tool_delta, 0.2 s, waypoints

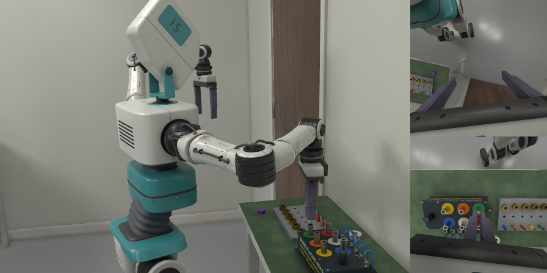R 284 518 1122, 0 100 0, 5 0 100, 8. L -12 309 1732, 0 100 0, -46 0 89, 128. Base. Camera 652, -1 23 97, 100 5 0

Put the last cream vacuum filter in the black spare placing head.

R500500505500500500498 B500500500
